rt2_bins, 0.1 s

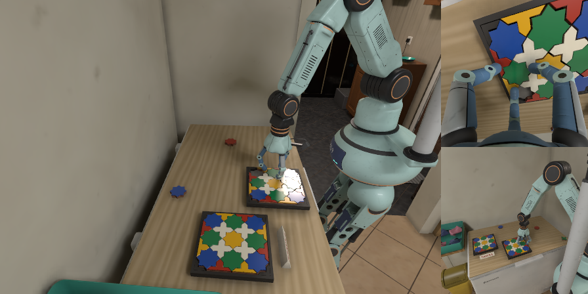R 380 183 53, 0 0 -100, 71 71 0, 55, tips 0 -36 147, 31 18 147, -31 18 146. Base. Camera 517 914 591, 7 -85 -52, -100 -8 -1

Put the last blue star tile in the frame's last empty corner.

0 128 128 131 128 128 128 155 128 128 128 128 128 128 128 128 128 128 128 128
